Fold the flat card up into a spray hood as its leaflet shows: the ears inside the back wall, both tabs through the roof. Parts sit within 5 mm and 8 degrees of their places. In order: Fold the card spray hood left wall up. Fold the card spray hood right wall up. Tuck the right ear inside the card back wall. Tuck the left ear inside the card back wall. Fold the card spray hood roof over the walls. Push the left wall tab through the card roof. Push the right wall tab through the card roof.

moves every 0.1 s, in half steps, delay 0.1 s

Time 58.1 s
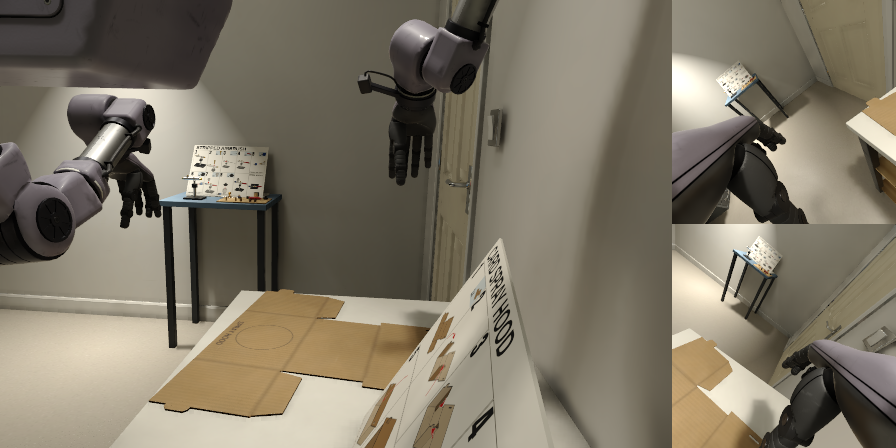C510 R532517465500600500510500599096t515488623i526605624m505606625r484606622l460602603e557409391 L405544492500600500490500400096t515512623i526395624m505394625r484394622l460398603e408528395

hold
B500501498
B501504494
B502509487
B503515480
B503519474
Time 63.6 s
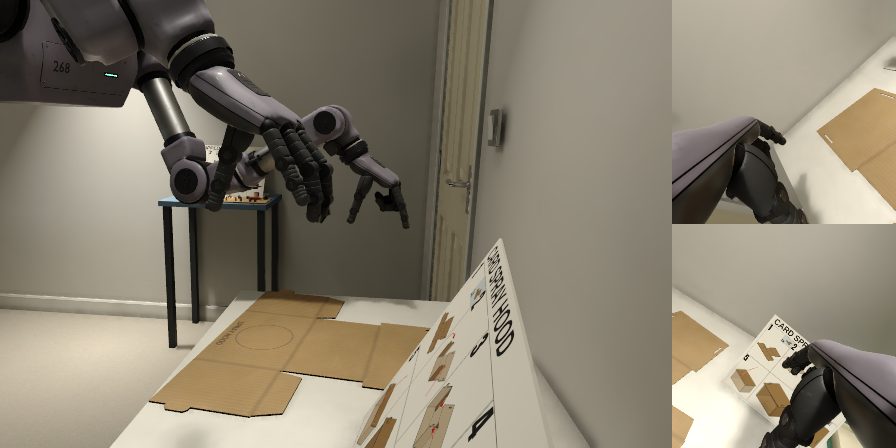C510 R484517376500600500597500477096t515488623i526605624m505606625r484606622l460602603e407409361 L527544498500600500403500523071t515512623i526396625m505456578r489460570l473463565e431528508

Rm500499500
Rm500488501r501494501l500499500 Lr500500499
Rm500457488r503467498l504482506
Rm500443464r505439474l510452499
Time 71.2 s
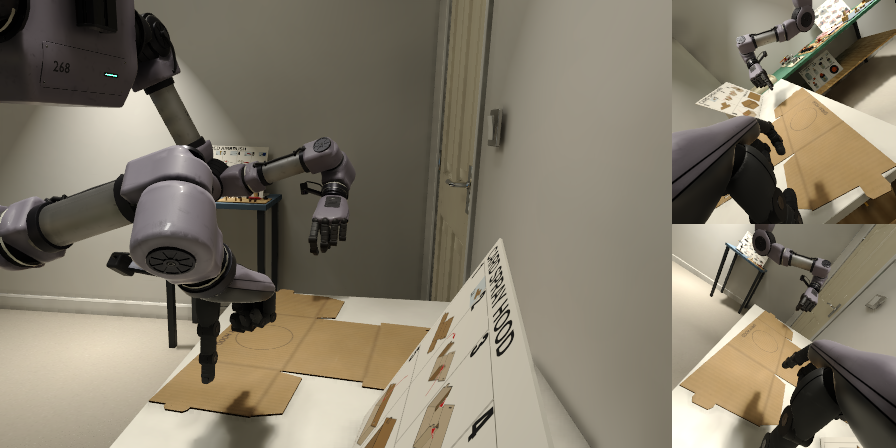C510 R470567397504599513531486594071t515488623i526605625m505543574r489540566l473537559e389531393 L497567511498599487515514598027t516483608i524424609m505456574r489460566l473462560e426531551

R494524505t500507501i499493501 L494524505
R494524505t500509501i499491501 L494524503
R496522502t500510500i499490500 L494522503
R498524502t500510498i499490497 L496524502
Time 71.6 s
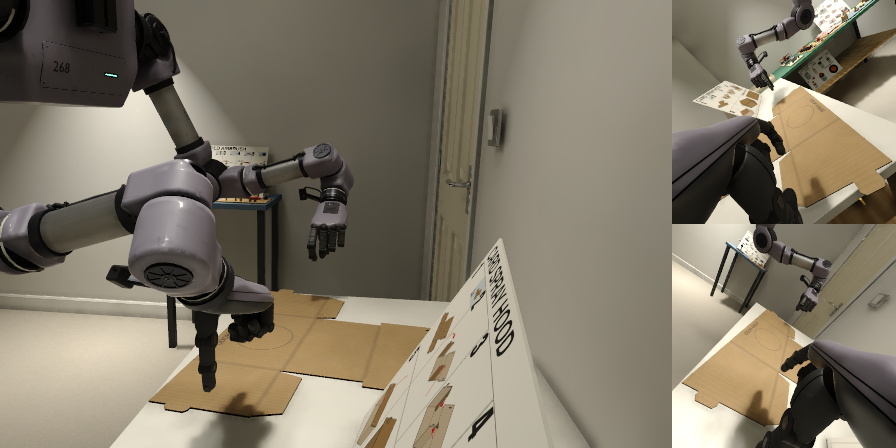C510 R469571398504599513531486594060t515495624i525597626m505543574r489540566l473537559e388532395 L496571512498599486514514598027t516483608i524424609m505456574r489460566l473462560e425532551

R498524502t500510492i499490492 L496524502
R498522504t500510488i499491488 L496522502
R498522502t500510487i499491488 L496522500
R498522502t500507496i500498500 L498522500
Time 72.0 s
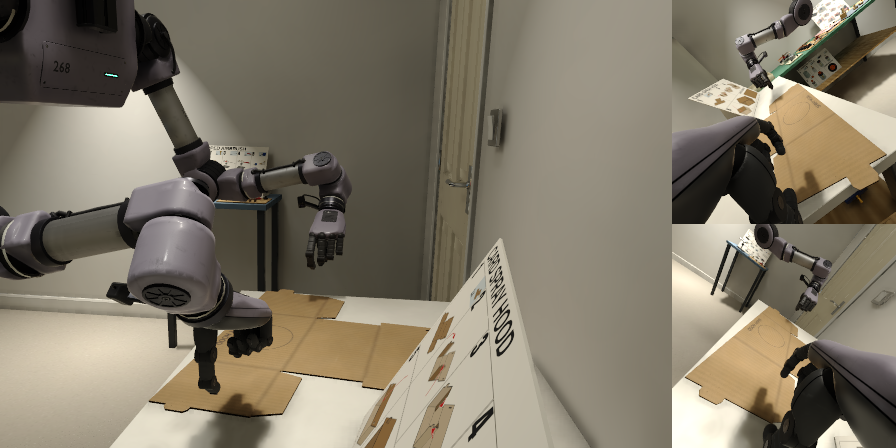C510 R469576398504599513531486594038t515510617i524582618m505543574r489540566l473537559e388533396 L496576513498599487514514598027t516483608i524424609m505456574r489460566l473462560e424533551

R500522502t500512498i499489497m500500498r500500498l500501498 L500524498
R500524502t500501497i500498496m500500501r500499500l500501500 L498524498
R500524502t500499497m500500501r500500501l500500501 L498522498
R500522504i500503498m500500501r500500501 L498522500
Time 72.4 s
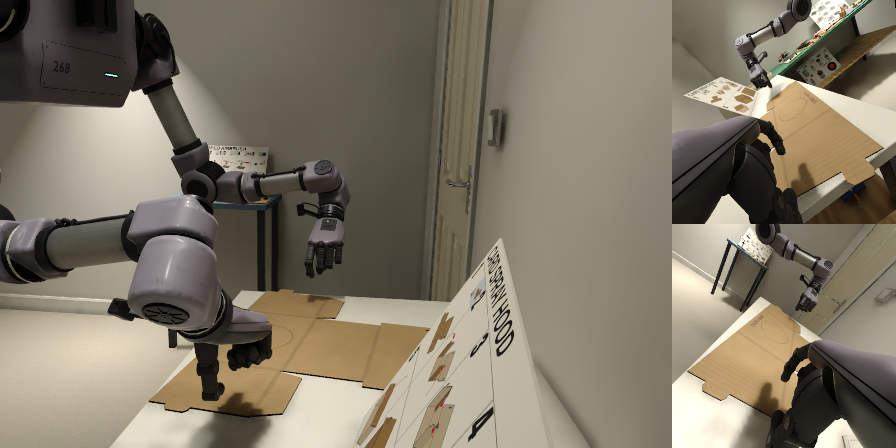C510 R469581399504599513531486594022t515521610i523572611m505543573r489540565l473538558e388533398 L495581512498599486514514598027t516483608i524424609m505456574r489460566l473462560e424533549

R500522504i500501500 L500522498
R500524504 L500524496
R500524504 L499524492
R503524508 L499526490
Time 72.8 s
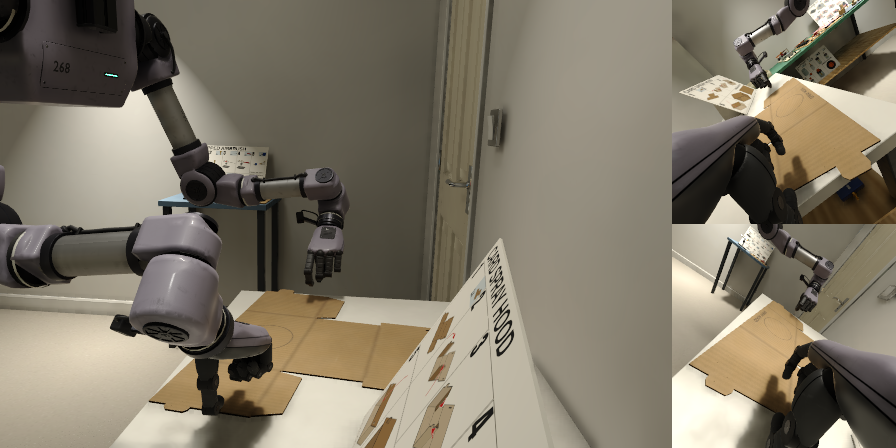C510 R469586399504599513531486594027t515517609i524576610m505543575r489540566l473538560e389533399 L495586512498599486514514598027t516483608i524424609m505456574r489460566l473462560e424533548

R503524512 L499524490
R503524512 L499524490
R501524508 L497524492
R501524506 L497524492
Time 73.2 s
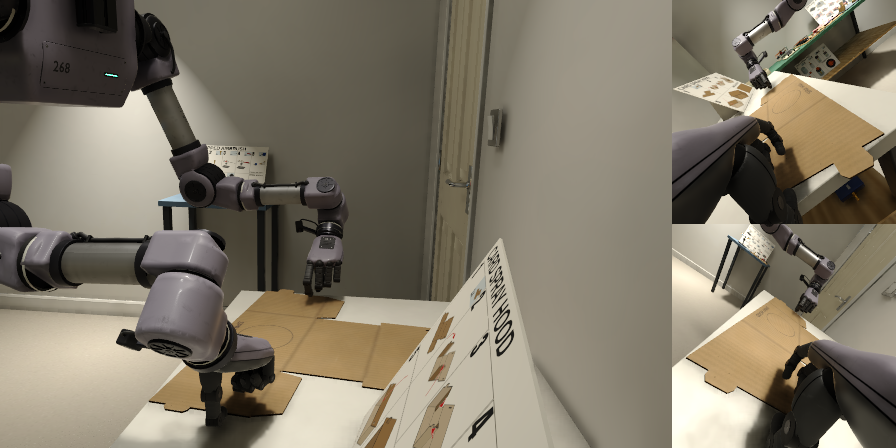C510 R469591401504599513531486594027t515517609i524576610m505543575r489540566l473538560e390534402 L495591510498599486514514598027t516483608i524424609m505456574r489460566l473462560e424534545

R500516504 L500516496
Lt499500501
hold
Lt497500502i500500501
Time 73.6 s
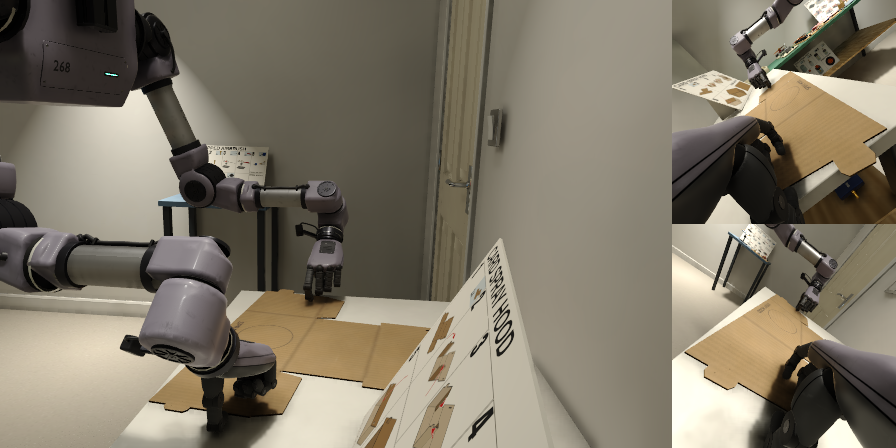C510 R470593401504599512531487594027t517518607i524576610m505543575r489540566l473538560e391534403 L495593510498599488514512598027t517482607i524424609m505456574r489460566l473462560e424534544

Rt498499502 L494512497496500500500
R497510508t497499502 L493510495
R497510512 L495510492t497500502
R499508512t497500502 L495508490t497500502
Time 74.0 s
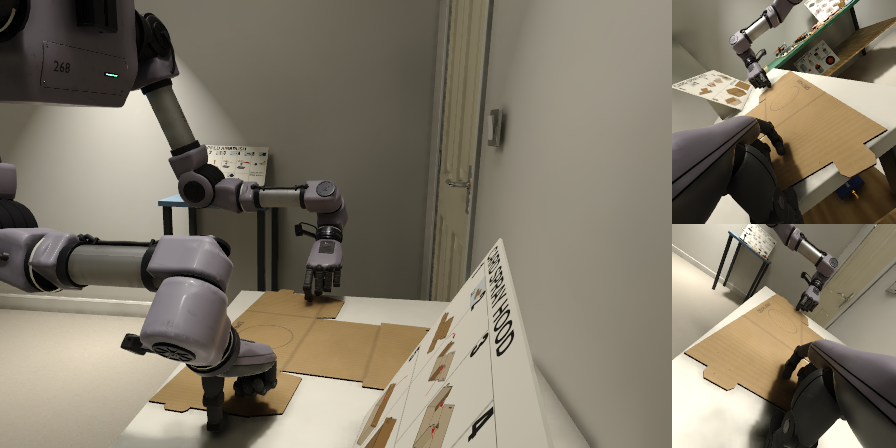C510 R470593402504599511531488594028t516517608i524576610m505543575r489540566l473538560e391534403 L495593509498599488514512598028t516483608i524424610m505456574r489460566l473462560e424534544

R499508514 L495508488
R499506512t498501502 L493506489t497499502
R497502512506500499500 L493502489494500501500t498498502
R497490508514500497500t499502502 L493490493486500501500
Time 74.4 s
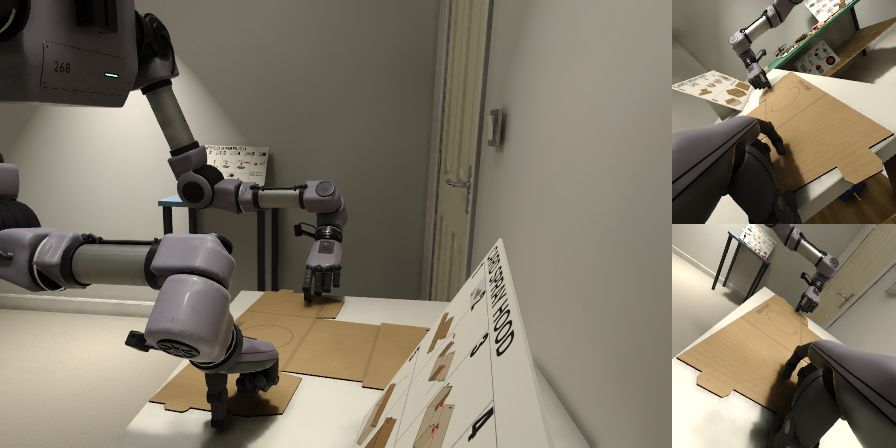C510 R470592404504599512531487594029t514516609i524576610m505543575r489540566l473538560e391534404 L494592508498599488514513598029t514484608i524424610m505456574r489460566l473462560e423534542

R496476504523500494500 L496476496476500504500
R498464502527500491500t501503500 L498464498472500505500t501497500
R502460504525500491500t502505499 L502460496472500503500t502496499
R503462508521500494500t502506498 L499462494478500502500t502495499
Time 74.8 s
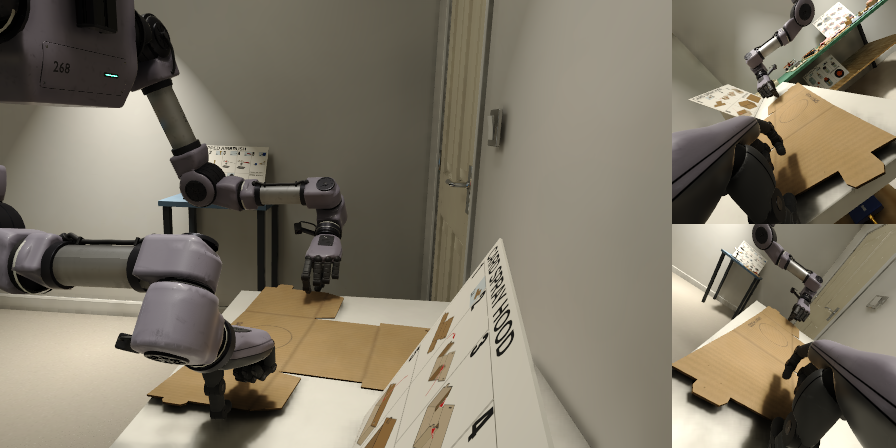C510 R470587405509596526531473591031t513514610i524576610m505543575r489540566l473538560e389534399 L494587506496596473514527595030t513486610i524424610m505456574r489460566l473462560e423534547

R503462510516500496500 L497462490484500504500t502494498
R504462516510500497500t502507498 L494462484490500503500t502493498
R504464520506500497500t502508498 L494466480494500501500t502492498
R504466524 L494468477496500500500t503492498
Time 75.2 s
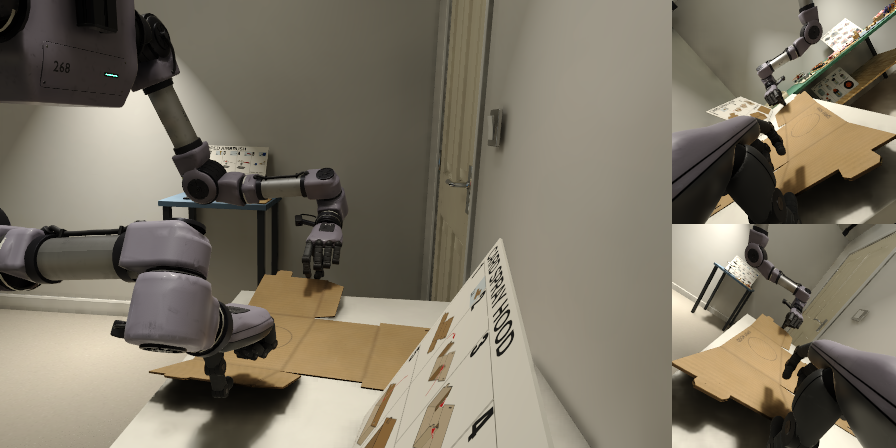C510 R471579406512593534530464589030t515514609i524576610m505543575r489540566l473538560e387533395 L494579505495593464513536592030t514486609i524424610m505456574r489460566l473462560e423532552

R505468528t502508498 L491468475
R505470530t502508499 L491470471t503492499
R503474532 L489474469
R504476536504500500500 L489476467t502493500
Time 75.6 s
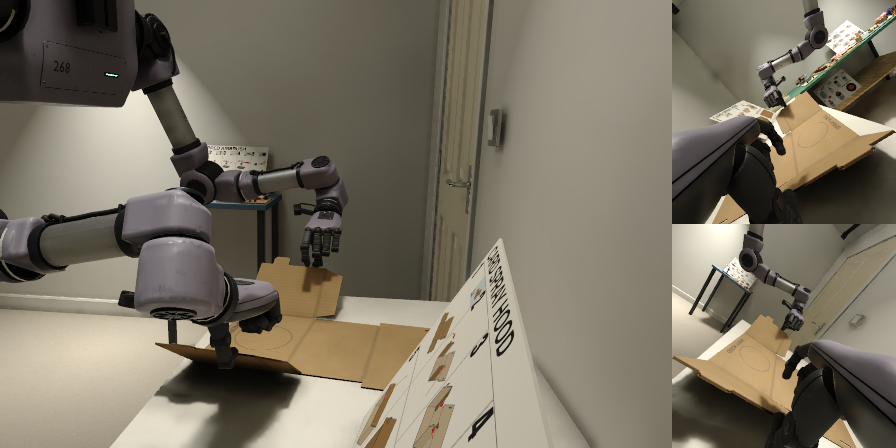C510 R472571410512593534529464588027t516517608i524576610m505543575r489540566l473538560e386533397 L493571501495593464513536592028t515483608i524424610m505456574r489460566l473462560e422533552

R504480536 L488480465496500502500t502493500
R504482538504500500500t500506500 L488482463494500503500
R504486540506500499500 L486486463
R506492542506500499500t500504501 L486492459494498501500t501496501
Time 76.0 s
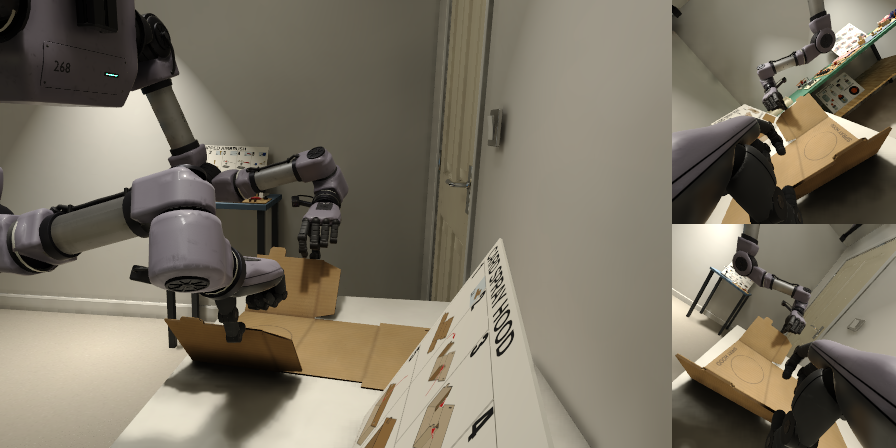C510 R473565416512593535529463588024t516520607i524576610m505543575r489540566l473538560e387534400 L492565495495593463514538592024t516479607i524424610m505456574r489460566l473462560e422534548

R506500544506500499500 L486500459494498503500t501499502
R507508546506500499500t499499502 L484508459494500503500t500502503
R504514544508500499500t498496503 L484514461494500503500t500506503
R501518530t497492504 L485518473
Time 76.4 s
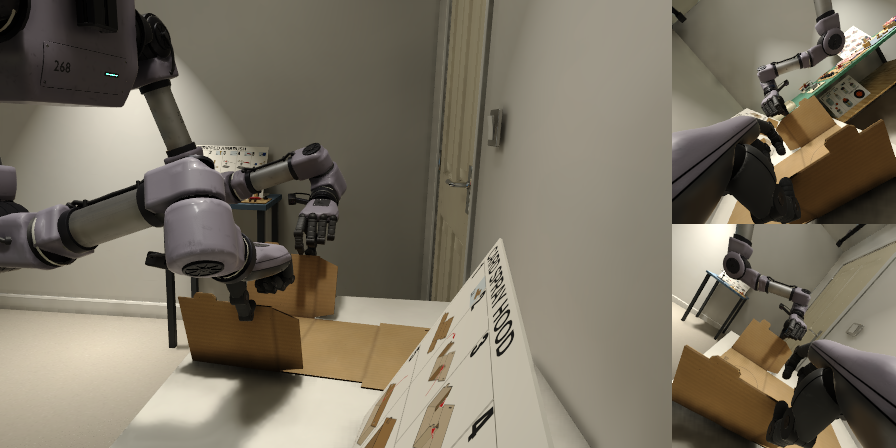C510 R476562424513591538528459587016t518529604i524576610m505543575r489540566l473538560e389535406 L490562487495591460513541590016t517471604i524424610m505456574r489460566l473462560e420535542

Lt499510505
R497508506t498494502 L492518497498500500500t499511505
L502500498
Lt500501500
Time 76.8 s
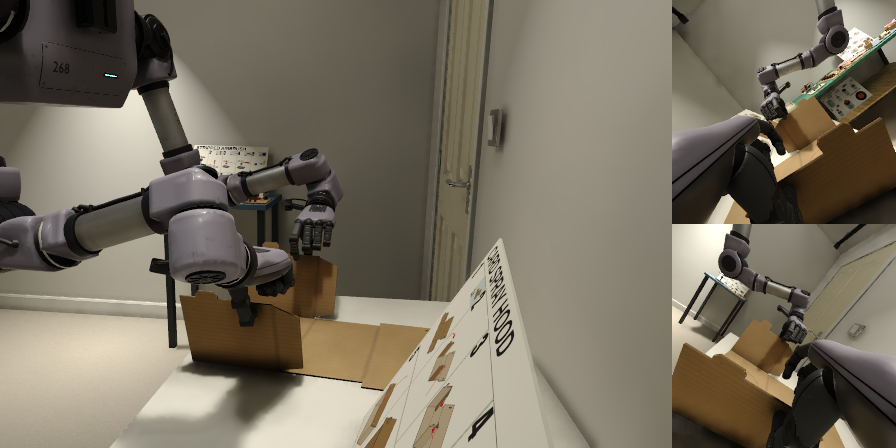C510 R475564427513591540528458586025t515519609i524576610m505543575r489540566l473538560e389536409 L488564484494591458513542590026t516481609i524424610m505456574r489460566l473462560e419536539

Rt501501499 Lt500499499
hold
Rt501502499 Lt500498499
Lt500498499
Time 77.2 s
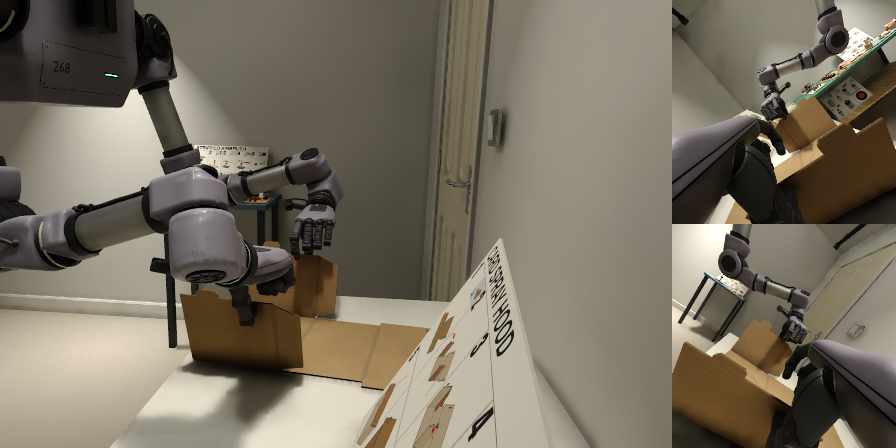C510 R475564427513591540528458586026t515519608i524576610m505543575r489540566l473538560e389536409 L489564484494591458513542590026t516482608i524424610m505456574r489460566l473462560e419536540

Rt501502499
hold
Lt500498500
R501500506504500498500 L499500494496500500500
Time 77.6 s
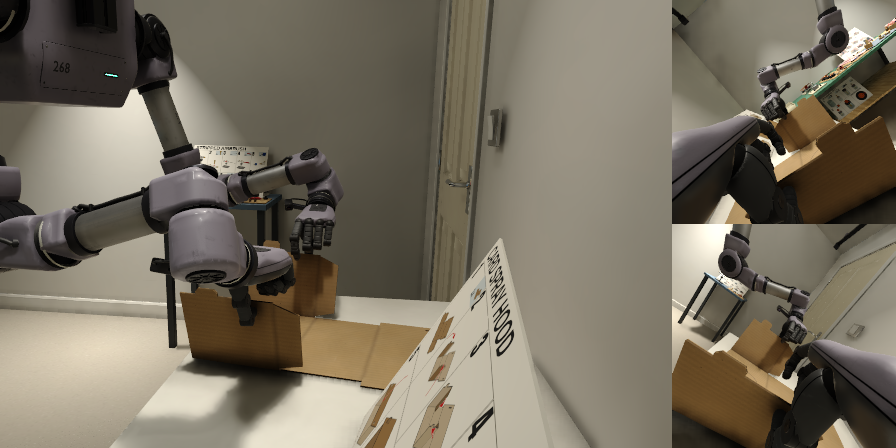C510 R475564427513591540528458586024t516520607i524576610m505543575r489540566l473538560e389536409 L488564484494591458513542590026t516481607i524424610m505456574r489460566l473462560e419536540

R504498518512500497500 L496498478488500501500t499498500
R507496531518502494500t500502500 L492496463480500504500
R510496541523502492500 L489496455476500504500
R511498545527500491500 L489498455472500503500
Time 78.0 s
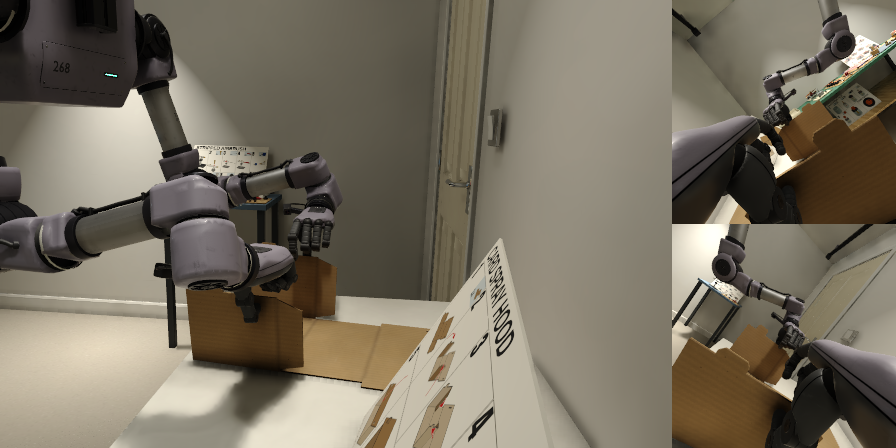C510 R477563432516586548527449582024t516520607i524576610m505543575r489540566l473538560e388536410 L487563479492586449512551585025t515480608i524424610m505456574r489460566l473462560e418536538

R508502541527500491500 L490504457470500503500
R508506541529500491500 L490508459468500503500
R508514541531500491500 L492512459468500505500t501499500
R508520539531500489500 L490518461468500505500
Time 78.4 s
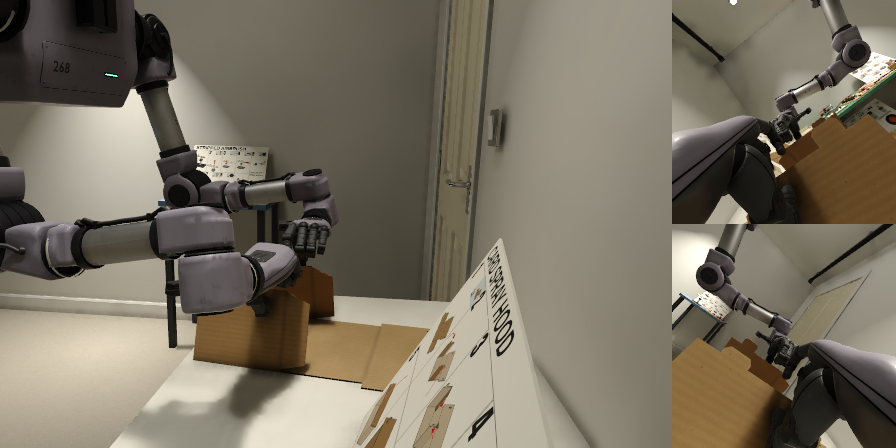C510 R479564441521573565523432570023t516521607i524576610m505543575r489540566l473538560e389536412 L485564469490573432511568572024t515480608i524424610m505456574r489460566l473462560e418537536

R508522535529500489500 L492522463468498503500t501499500
R507522529525500491500 L493522471474498503500
R504514518516502496500 L496514482486500501500
R500500500500500500500 L500500500500500500500
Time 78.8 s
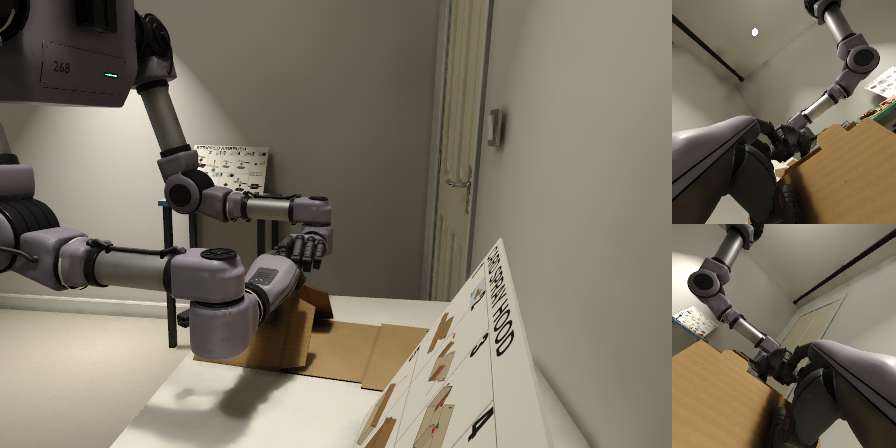C510 R481567449526558577518419555022t516522607i524576610m505543575r489540566l473538560e392536414 L483567462489558419508581558023t516479607i524424610m505456574r489460566l473462560e419536533

R494486480482500506500 L504486520516500498500
R492476465473500509500t500499500 L508476537530500497500
R489478455469500511500 L511476545534500497500
R491482451467500511500 L511484549534500495500
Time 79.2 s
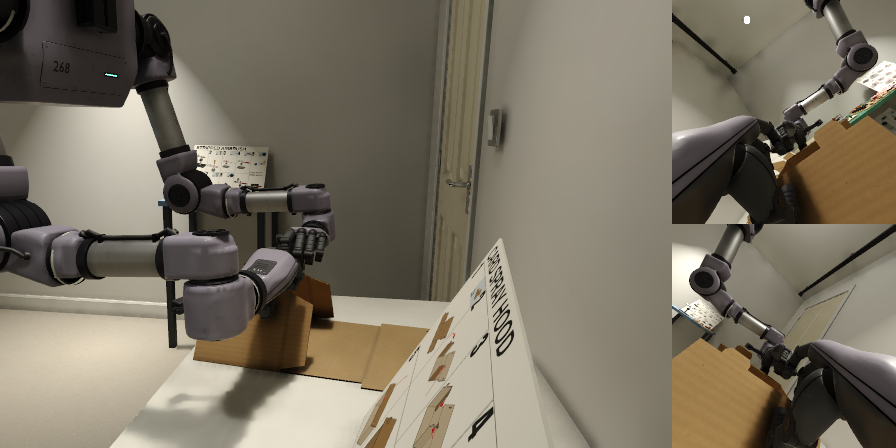C510 R479565444523568569522427565023t516522607i524576610m505543575r489540566l473538560e390536413 L485564467490569428509573568023t516479607i524424610m505456574r489460566l473462560e418536534

R489490447467500509500 L511492553534500495500
R488498443469500509500 L514498557534500497500
R486510439469500511500 L514508561534500497500
R488518437469500511500t499497501 L516518561532500495500t499503501
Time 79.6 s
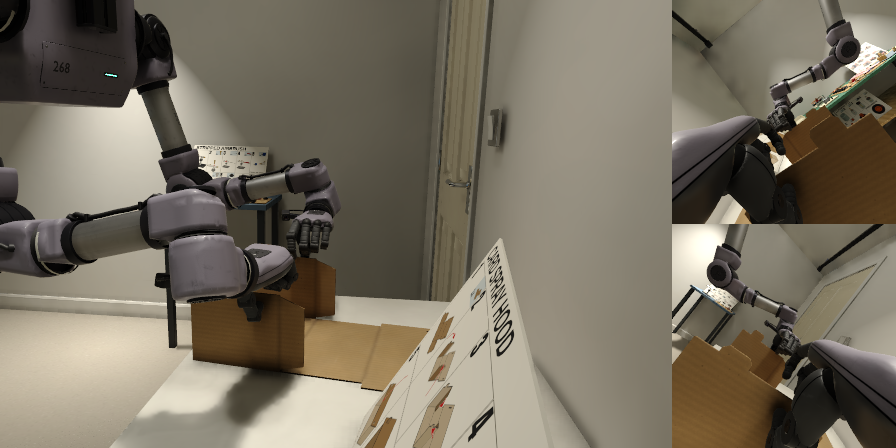C510 R476564431517584551527446580023t516521607i524576610m505543575r489540566l473538560e388536409 L487564479492584447511554583023t516479607i524424610m505456574r489460566l473462560e418536539

R486528437467500509500 L514530563534500495500t499504501
R486524437471500509500t499497501 L512524563530500497500
R484494443484504506500 L510494557516494498500
R483464453496512502500 L505464552504488500500
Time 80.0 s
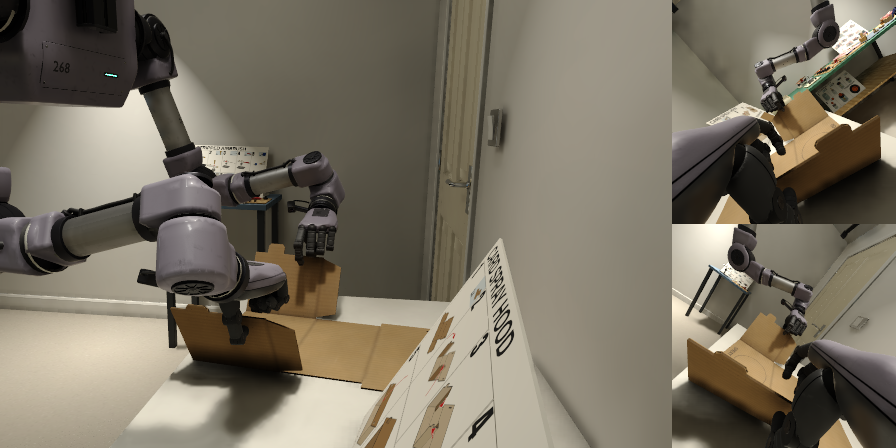C510 R473568418511594533530465589026t515518608i524576610m505543575r489540566l473538560e387535405 L490568493495594465512535593027t516482608i524424610m505456574r489460566l473462560e420535543

R481452470502520500500 L496452537498482500500
R480450482504524498500 L490450525496478500500
R483448488504524498500 L488450519494474501500
R485456491504520498500 L491458513496478500500
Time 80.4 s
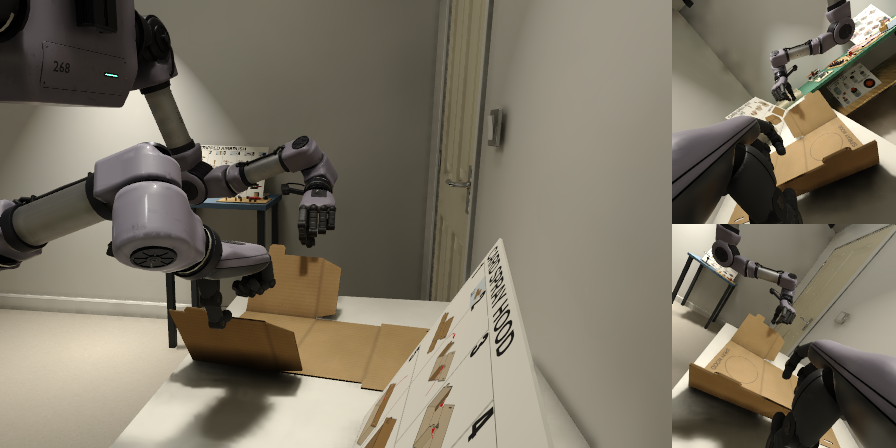C510 R469558411516593532542464583027t515518608i524576610m505543575r489540566l473538560e379534395 L490558500500593464500536593027t515482608i524424610m505456574r489460566l473462560e416534556

R492476497504512500500 L495476507498488500500
R498494498502504500500 L498492500
hold
hold
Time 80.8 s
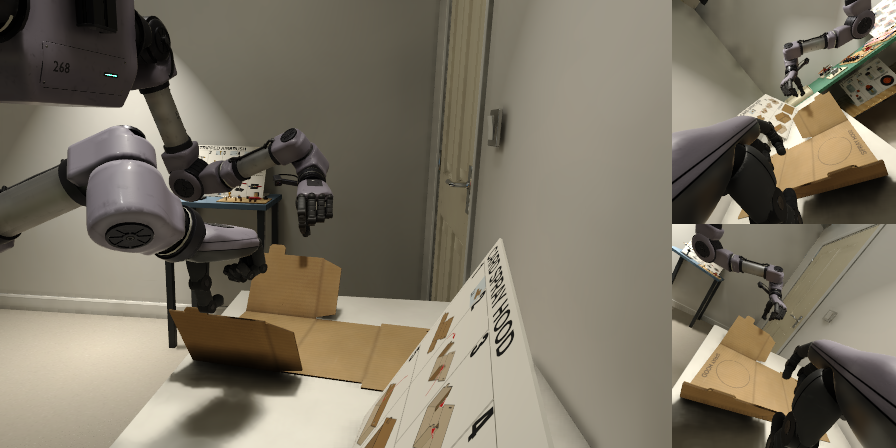C510 R468554411519593532548463579027t515518608i524576610m505543575r489540566l473538560e372533391 L489554501503593463492537593027t515482608i524424610m505456574r489460566l473462560e412532563

hold
Lt500503506i500495508m500500508
Lt500512513i501484514m500492528
Lt500523514i502475513m500464546
Lt500525507i502479505m500441538
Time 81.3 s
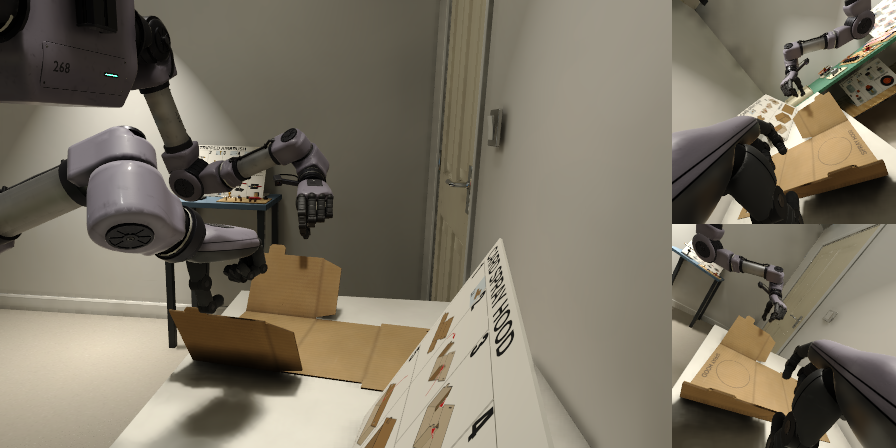C510 R468554411519593532548463579027t515518608i524576610m505543575r489540566l473538560e372533391 L489554501503593463492537593036t515487616i524416620m505456587r489460566l473462560e412532563

Li501491500m500455519
Lt500507499i500497499m500474502
Lm500489500
Lt500501500i500498500
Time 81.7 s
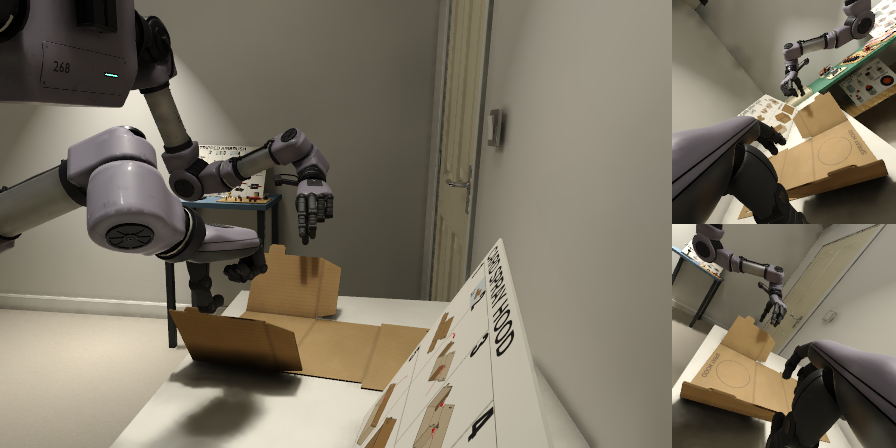C510 R468554411519593532548463579027t515518608i524576610m505543575r489540566l473538560e372533391 L489554501503593463492537593096t515511623i526396625m505400625r489460566l473462560e412532563

hold
Rt500499501i500501501
Rt500496507i500506509m500500510
Rt500487514i501517515m500512532
Rt500477513i502521512m500541546
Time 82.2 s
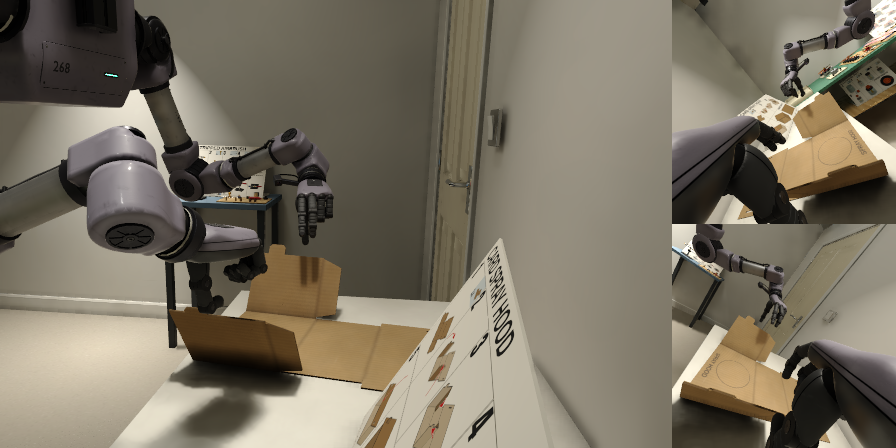C510 R468554411519593532548463579029t515516611i524578613m505543577r489540566l473538560e372533391 L489554501503593463492537593096t515512623i526394624m505394626r489460566l473462560e412532563

Rt500477507i502521504m500554536
Rm500547516
Rm500526502
Rt500497499
